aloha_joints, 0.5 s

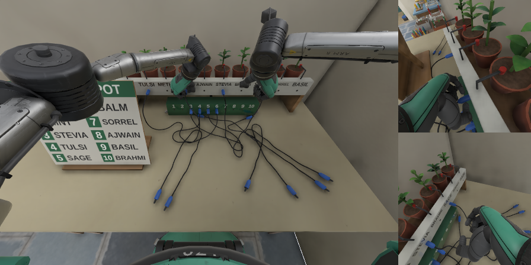R joints 118 45 -109 110 -111 87 -14, 565 -178 215, 52 31 -79, 7 -94 -32, 14, tips 17 26 107, 18 68 108, 6 44 74, -10 40 66, -22 39 59. L joints 100 6 -103 54 -109 88 -31, 666 61 128, 35 -23 -91, -1 -97 24, 12, tips 16 -28 107, 18 -65 109, 7 -45 65, -10 -42 57, -22 -42 52. Torso joints 243. Base. Head 0 43. Camera 137 0 490, 64 0 -77, 0 -100 0
[1.749, 0.103, -1.800, 0.947, -1.900, 1.535, -0.547, 0.12, 0.016, -0.028, 0.107, 0.018, -0.065, 0.109, 0.007, -0.045, 0.065, -0.010, -0.042, 0.057, -0.022, -0.042, 0.052, 2.067, 0.792, -1.896, 1.916, -1.942, 1.515, -0.241, 0.15, 0.017, 0.026, 0.107, 0.018, 0.068, 0.108, 0.006, 0.044, 0.074, -0.010, 0.040, 0.066, -0.022, 0.039, 0.059, 0.243, 0.000, 0.000, 0.000, 0.001, 0.750]

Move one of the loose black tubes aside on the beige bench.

[1.766, 0.125, -1.795, 0.989, -1.896, 1.552, -0.535, 0.16, 0.017, -0.026, 0.106, 0.017, -0.068, 0.108, 0.006, -0.043, 0.074, -0.010, -0.039, 0.064, -0.021, -0.040, 0.058, 2.067, 0.791, -1.896, 1.917, -1.942, 1.515, -0.241, 0.15, 0.017, 0.026, 0.107, 0.018, 0.068, 0.108, 0.006, 0.044, 0.074, -0.010, 0.040, 0.066, -0.021, 0.039, 0.059, 0.243, 0.000, 0.000, 0.000, 0.000, 0.749]
